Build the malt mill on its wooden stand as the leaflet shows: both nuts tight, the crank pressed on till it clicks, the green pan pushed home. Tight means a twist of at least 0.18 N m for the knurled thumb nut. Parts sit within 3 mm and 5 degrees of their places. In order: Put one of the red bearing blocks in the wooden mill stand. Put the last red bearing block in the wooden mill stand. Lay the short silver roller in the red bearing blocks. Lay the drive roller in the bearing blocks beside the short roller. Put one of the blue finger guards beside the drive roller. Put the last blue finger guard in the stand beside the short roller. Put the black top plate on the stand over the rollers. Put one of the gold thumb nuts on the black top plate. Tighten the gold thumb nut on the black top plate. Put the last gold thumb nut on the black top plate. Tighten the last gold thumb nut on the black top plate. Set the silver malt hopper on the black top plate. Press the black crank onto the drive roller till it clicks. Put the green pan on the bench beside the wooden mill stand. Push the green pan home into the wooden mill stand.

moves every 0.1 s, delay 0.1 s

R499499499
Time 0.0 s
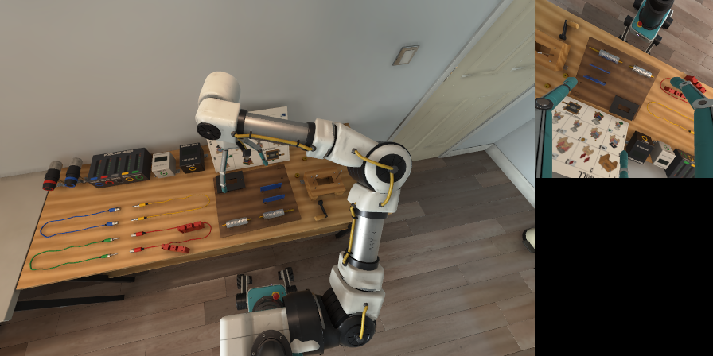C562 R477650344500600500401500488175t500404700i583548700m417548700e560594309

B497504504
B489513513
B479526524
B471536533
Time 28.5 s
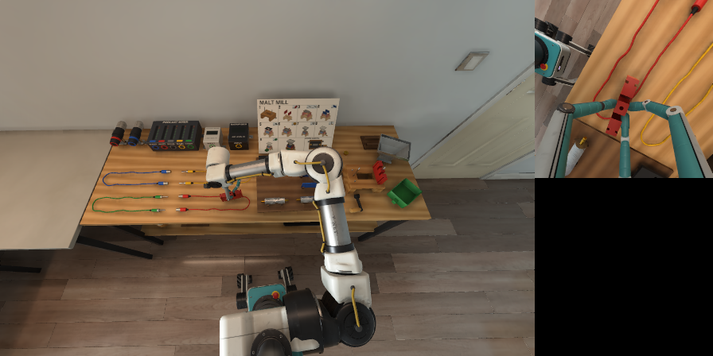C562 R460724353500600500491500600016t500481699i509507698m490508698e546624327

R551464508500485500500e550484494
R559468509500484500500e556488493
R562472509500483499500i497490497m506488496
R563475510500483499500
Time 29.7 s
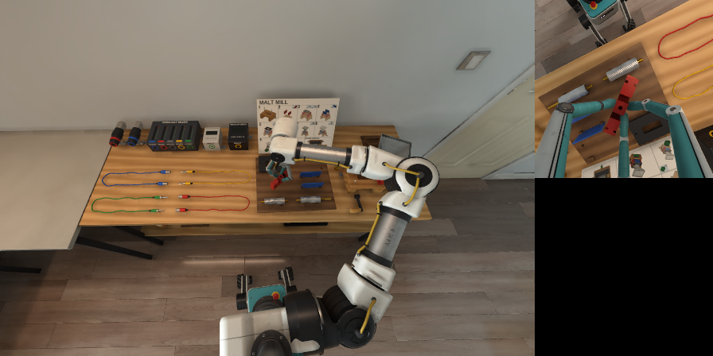C562 R522699363500600500438500579016t500479700i509506698m490506698e600619311

R566485510499484498500
R566486511500483499500t500516495i500490499m504489497e535510477
R567487510500483499500
R567487510500483498500
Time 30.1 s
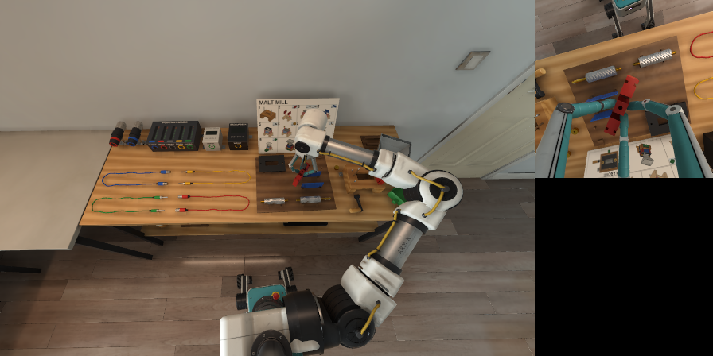C562 R545695367501600499424502565016t500479700i509506698m490506698e612623303

R567488510499483498500
R567488511499483498500e522511482
R567489510499484499500e520509482
R567489510499484499500
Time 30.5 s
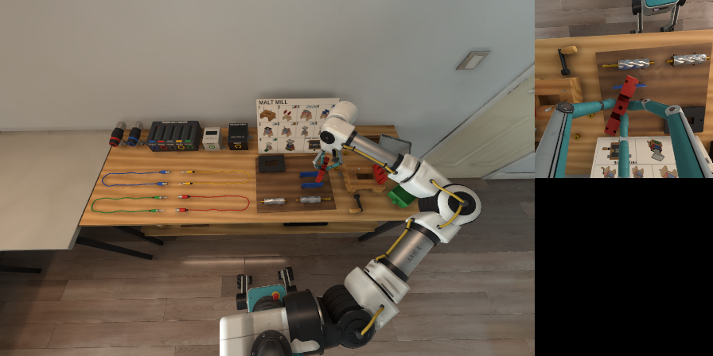C562 R569692371503600499413503548016t500479700i509506698m490506698e621627296

R567489510499484499500
R567491510499483498500
R566492510500483498500e510508491
R564493510500484498500e507505493
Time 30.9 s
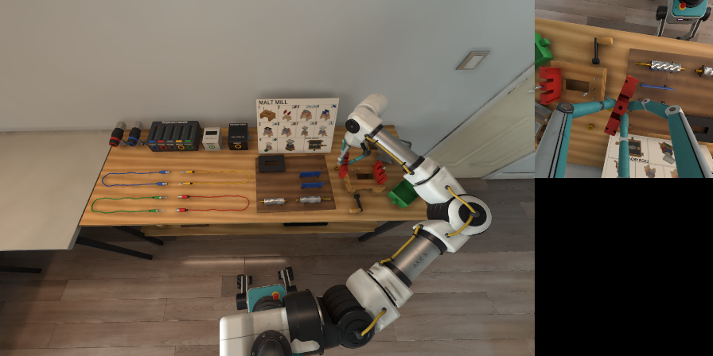C562 R592689375503600498405504531016t500479700i509506698m490506698e625631291

R553499508500487499500
R535510505500491499500
R518515502500495499500
R506510500
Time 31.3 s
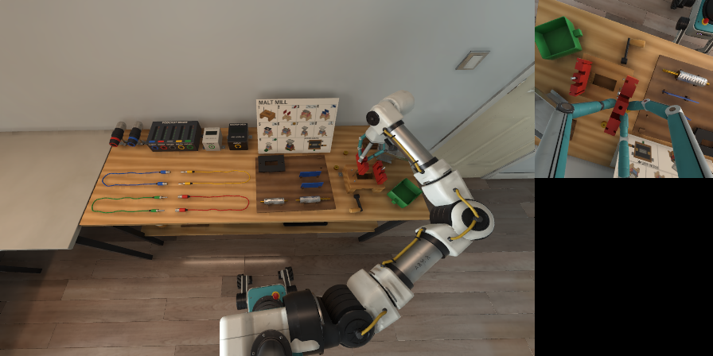C562 R609691378504600498401504517016t500479700i509506698m490506698e627633290

hold
hold
R498498498500500499500
hold
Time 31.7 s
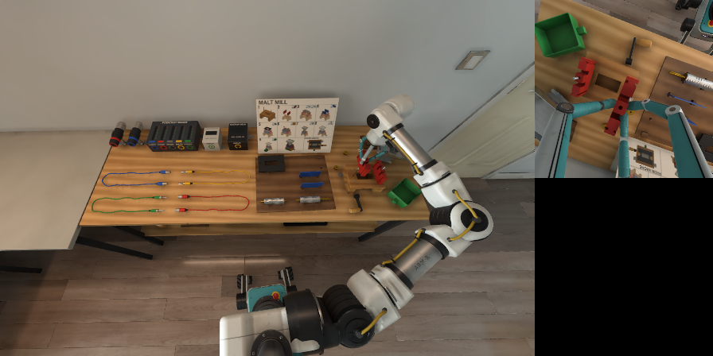C562 R610693378505600498401505516016t500479700i509506698m490506698e627634290

hold
R497501499499498498500
R496504499498496497500
R495505500
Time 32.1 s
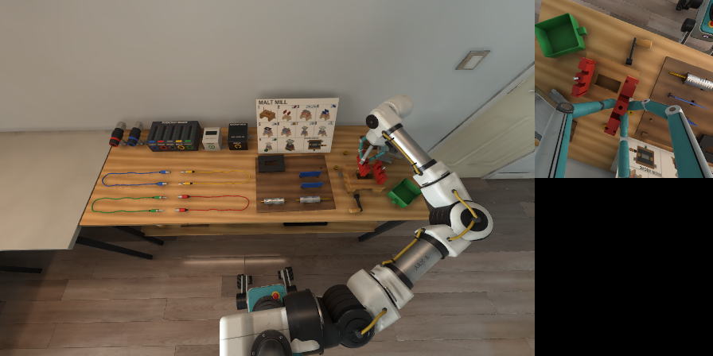C562 R610694378506600498401506514016t500479700i509506698m490506698e626634291

R497504499
R498503499
R499504498
hold
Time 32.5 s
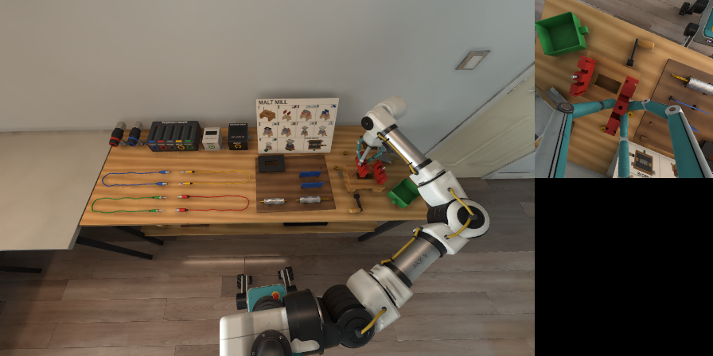C562 R609696378508600497401508512016t500479700i509506698m490506698e626634291

hold
hold
hold
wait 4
R498502498
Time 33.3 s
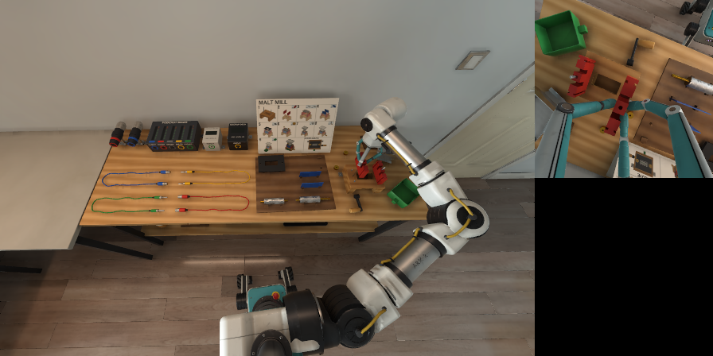C562 R609697378508600497401508512016t500479700i509506698m490506698e626634291

R498506498
R499508498
R499506499
R499503499
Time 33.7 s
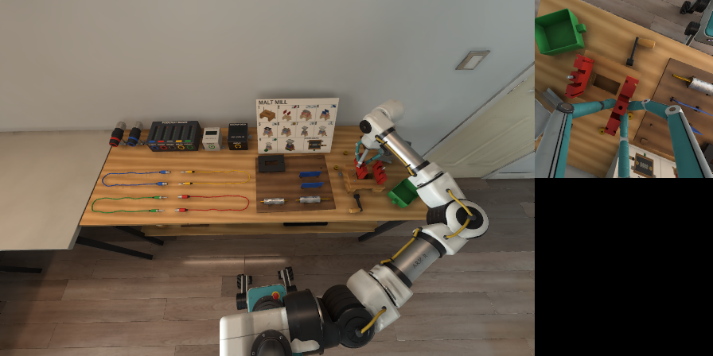C562 R609700378508600497401508512016t500479700i509506698m490506698e627636291

hold
hold
hold
R499509498
R499520498
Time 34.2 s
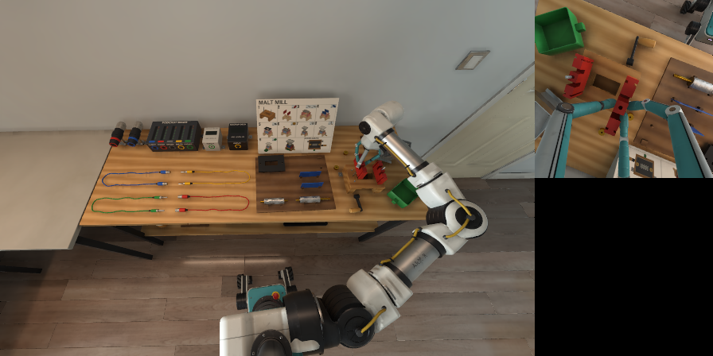C562 R609701378508600497401508512016t500479700i509506698m490506698e627636291

R499529498e501509502
R499530499e501509502
R498525499e500507502
R498518498
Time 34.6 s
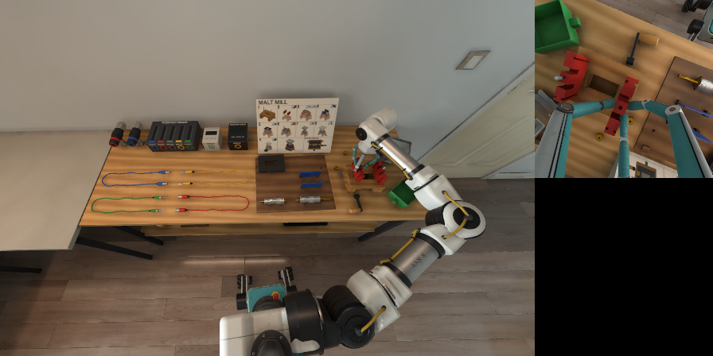C562 R609710378508600496401508512016t500479700i509506698m490506698e628639291

R498514498
R498510498
R499506498
hold
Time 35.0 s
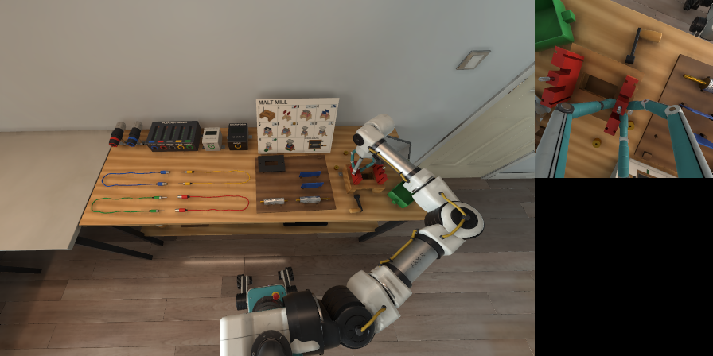C562 R609716378508600497401508512016t500479700i509505698m490505698e628640290

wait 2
R499499499t500509498i500495499m502495499
Rt500499500i500500501m500500501
Ri501500500m499500500
Rt500499500i502501500m498501500
Rt500499500i503501500
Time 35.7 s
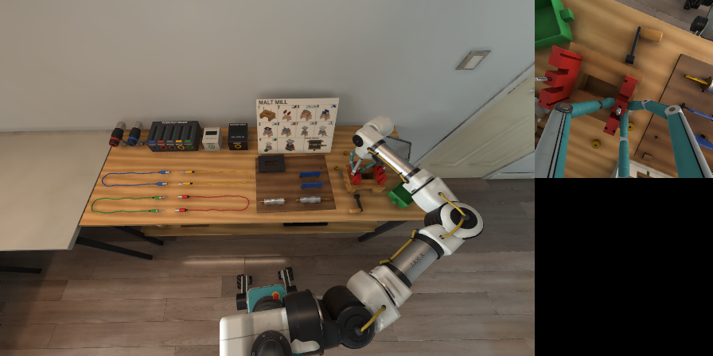C562 R609716378508600497401508512019t500476700i510506698m489506698e628640291

Rt500498500i503501500m497501500
Rt500495499i509504500m491505500
Rt500497500i508505501m489506501
Rt500500499i507504501m489506501
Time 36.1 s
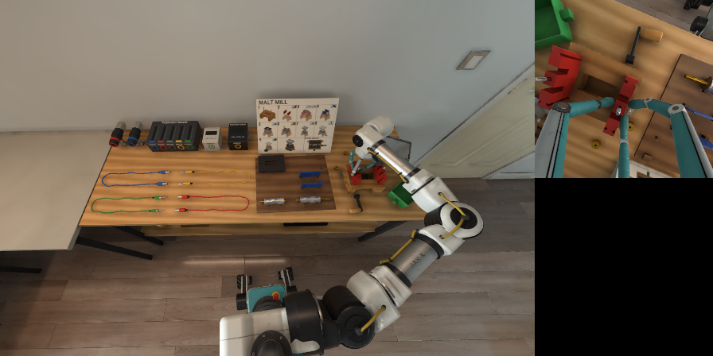C562 R609716378508600497401508512034t500472699i518510699m481511698e628640291

Rt500503500m496502501
R498492499t500503500m500500501
R497482499m502499500
R496472499500501500500i502501500
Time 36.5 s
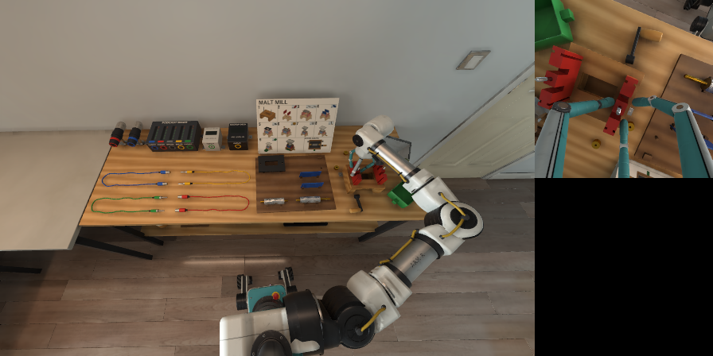C562 R609715378508600497401508512037t500475700i520512699m478513700e628640291

R494466499500504500500
R486466496501508500500t500499500i502501500m499500500
R473468492501513501500e496488501
R459474487502518501500t500497500i502501500m498501500e496487501
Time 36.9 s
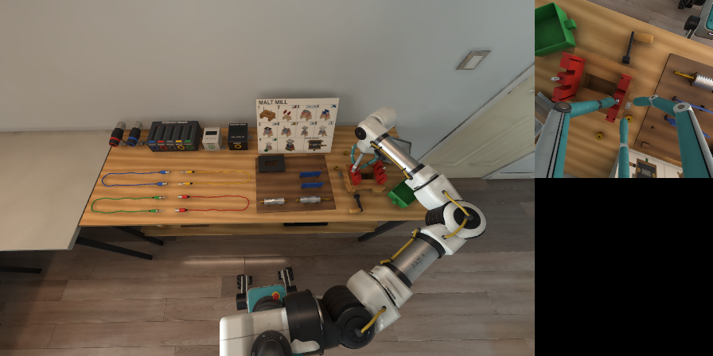C562 R605704377507600497402508520038t500474700i522513699m478513699e627636291

R446480483502521501500e495488502
R438489481502524501500t500496500i503502500m497502500e493491506
R433495480502525502500e492492507
R432499479502525502500t500497500i503502500m497502500e490491509
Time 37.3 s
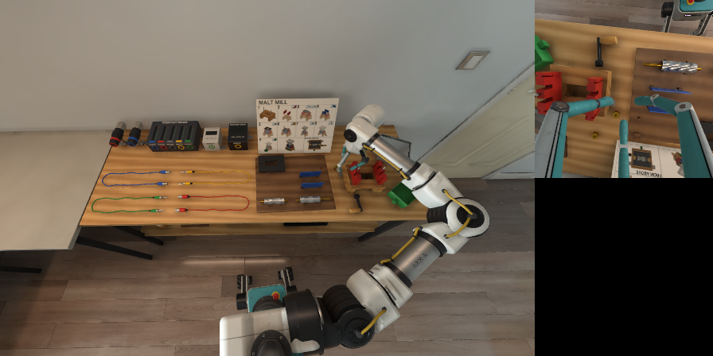C562 R585699372506600498411506545045t500470700i525514699m475514699e625632292

R432502478502525502500
R432506478501526502500t500497500i503502500m497502500
R432509478501526503500i502501500
R433511478501526503500t500497500i503502500m497502500e482493517
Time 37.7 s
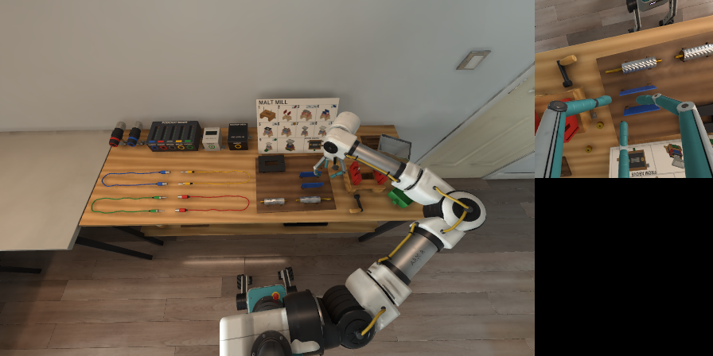C562 R562701365503600499429503570052t500467700i528516699m472516699e620629297

R433513478501526503500i502501500e480492518
R434514479501526502500t500497500i503502500m497502500e475491521
R434517479501526501500i502501500e472493523
R435519480501526501500t500498500i502501500e467493525
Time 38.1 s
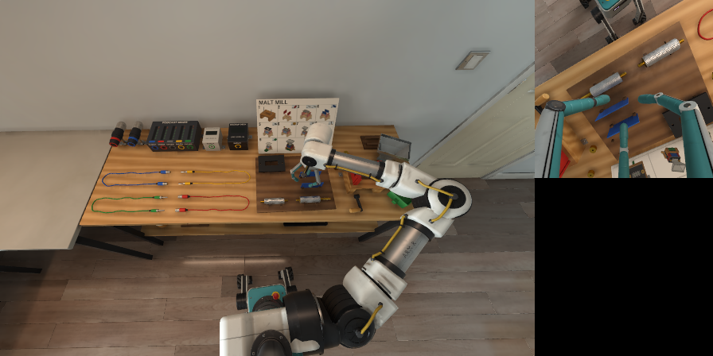C562 R539707359501600500453501588059t500464700i531518699m469518699e612626305

R435522480500526501500
R437525480500525501500
R441531481500525501500
R452534484500522501500e466505522
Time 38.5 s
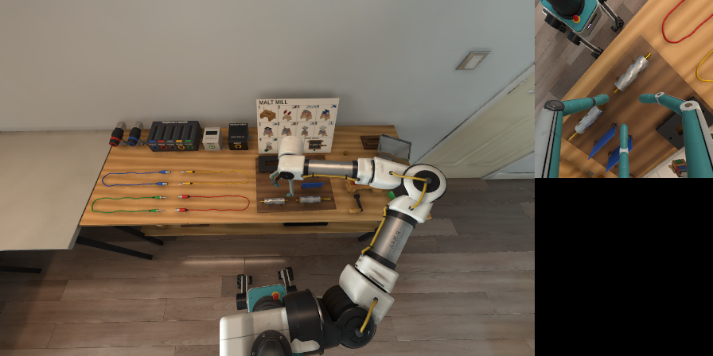C562 R518716352501600500481501598060t500464700i532518699m468518699e598624314

R469535490500516501500e478510516
R484527494500510501500
R495516497
hold
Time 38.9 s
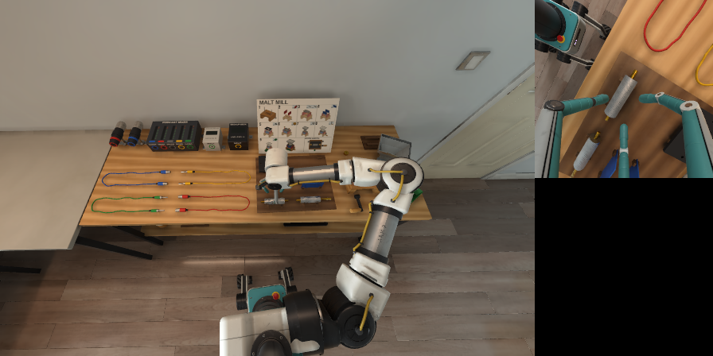C562 R510726350501600499496501600060t500464700i532518699m468518699e592627318

hold
R499499499
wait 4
R499499500
hold
hold
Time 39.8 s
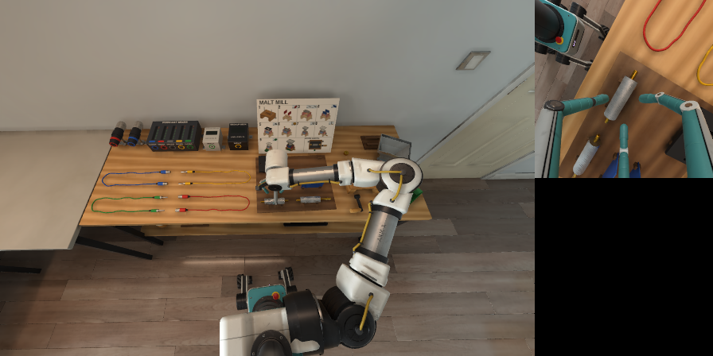C562 R510726350500600499497501600060t500464700i532518699m468518699e592627319

hold
R500509499501500500500
R500519499501499500500
R500526498
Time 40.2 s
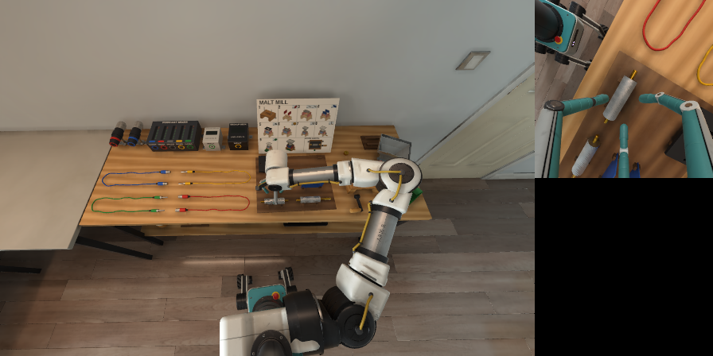C562 R510729350500600500496500600060t500464700i532518699m468518699e592629319

R500527499
R500525498
R500522499e497510504
R500515499e497507503
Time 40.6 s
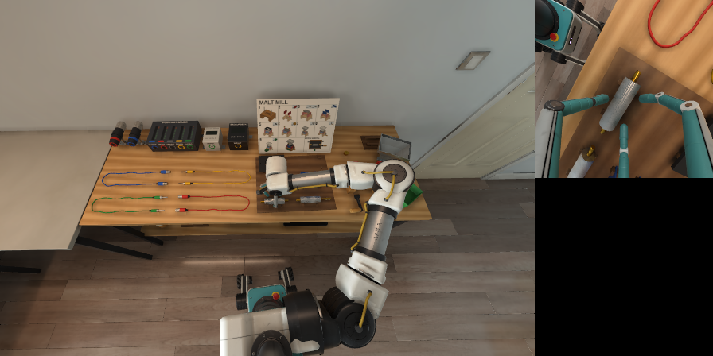C562 R511738350500600500496500600060t500464700i532518699m468518699e591633321

R499507499
hold
Rt500503500i498499500m502499500
Rt500505500i496497500m504498500
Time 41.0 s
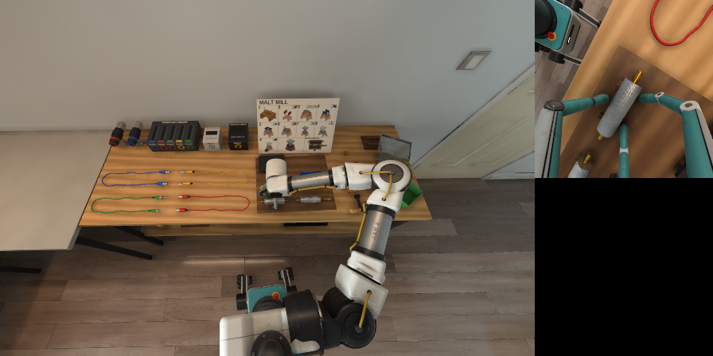C562 R511740350500600500496500600060t500464700i531518699m469518699e591634321

Rt500505500
Rt500506500i496497500m504498500
Rt500506500i496498500m504497500
Rt500506500i496498500m504497500
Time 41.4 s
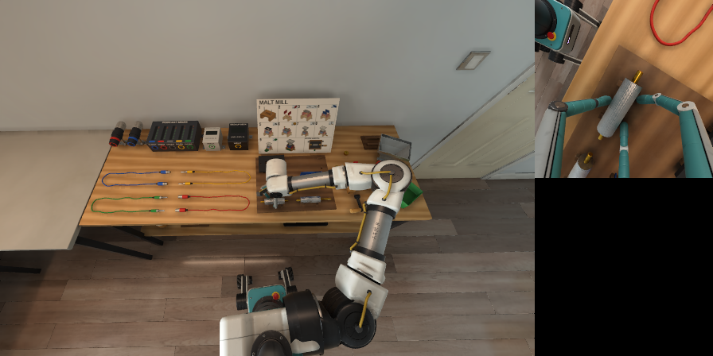C562 R511740350500600500496500600048t500470700i526515699m474515699e591634321

Rt500500499i496498500m504497500
Rt500499499i496498500m504498500
Ri496498500m504498500
Ri496498500m504498500
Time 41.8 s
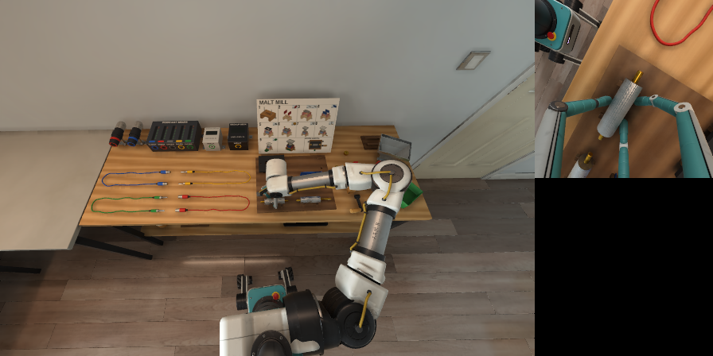C562 R511740350500600500496500600041t500470699i522513699m479512699e591634321

Ri496497500m504498500
Ri496497500m504498500
Ri496497500m504497500
Ri496497500m504497500
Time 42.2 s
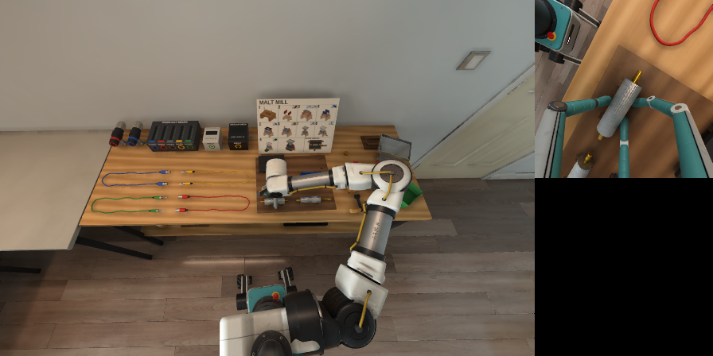C562 R511740350500600500496500600035t500469699i517510700m483511700e591634321

Rt500500501i496497500m504497500
Ri495497500m505497500
Rt500501500i495497500m505497500
Rt500501499i495497499m505497499
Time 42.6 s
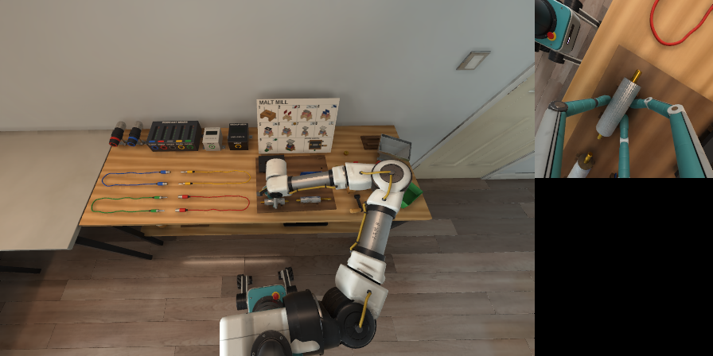C562 R511740350500600500496500600030t500468700i513509700m487509700e591634321

Ri495496499m505496499
Ri495496499m505496499
Rt500501500
Ri495496500m505496500
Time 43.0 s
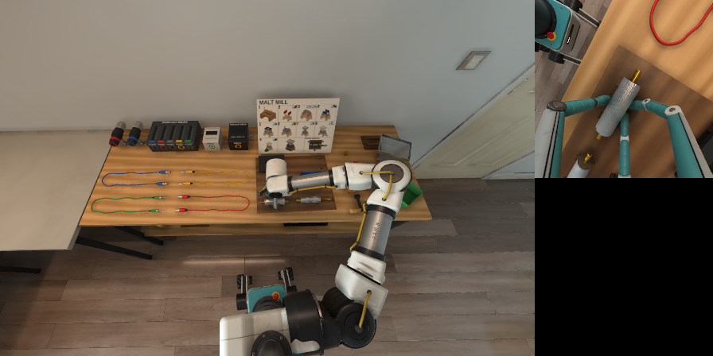C562 R511740350500600500496500600026t500467700i510508700m490508700e591634321

Rt500501500i495495499m505495499
Ri494495499m506495499
Ri493494499m506494499
Ri497496499m503496499
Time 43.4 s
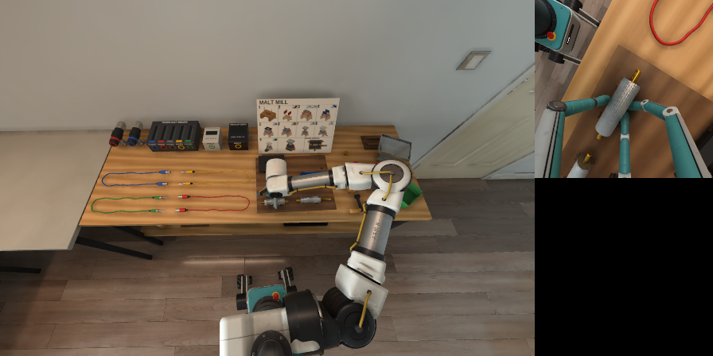C562 R511740350500600500496500600023t500467700i507507701m493507701e591634321

Rt500510498i488491494m512491494
Rt500519495i478485488m522485488
R499497498t500526492i471480482m529480482
R499491498m528481484
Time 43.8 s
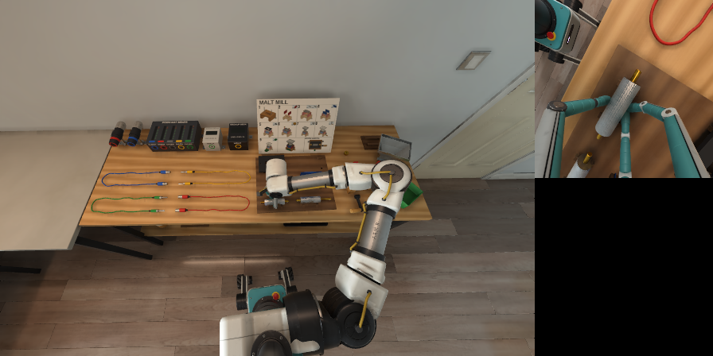C562 R511740350500600500496500600018t500469699i504506700m496506699e591634321

R499483498t500525493
R499476498i473481484m527481484
R499475499
R499480499
